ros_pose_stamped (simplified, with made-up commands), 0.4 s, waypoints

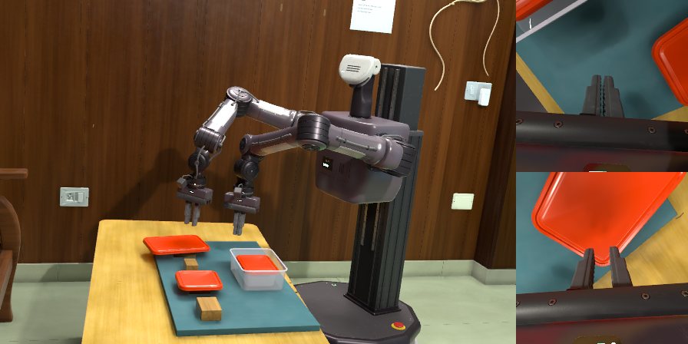R 543 -214 113, 6 -1 -100, 59 -80 5, 18. L 433 -85 111, 8 3 -100, 69 -72 3, 3. Base. Camera 1407 1639 751, -50 -84 -21, -87 49 9
right_pose: {position: {x: 0.5435, y: -0.2145, z: 0.1127}, orientation: {x: 0.949, y: 0.313, z: 0.027, w: 0.017}}
right_gripper: {position: 0.0181}
left_pose: {position: {x: 0.4334, y: -0.0848, z: 0.1112}, orientation: {x: -0.927, y: -0.372, z: -0.041, w: 0.001}}
left_gripper: {position: 0.0028}
base: {forward: 0.0000, left: 0.0000, turn_left: 0.000}

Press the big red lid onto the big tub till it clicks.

right_pose: {position: {x: 0.6561, y: -0.2026, z: 0.1078}, orientation: {x: 0.823, y: 0.553, z: 0.126, w: -0.024}}
right_gripper: {position: 0.0060}
left_pose: {position: {x: 0.4746, y: -0.1579, z: 0.0995}, orientation: {x: -0.777, y: -0.616, z: 0.094, w: -0.087}}
left_gripper: {position: 0.0000}
base: {forward: 0.0001, left: 0.0007, turn_left: 0.000}
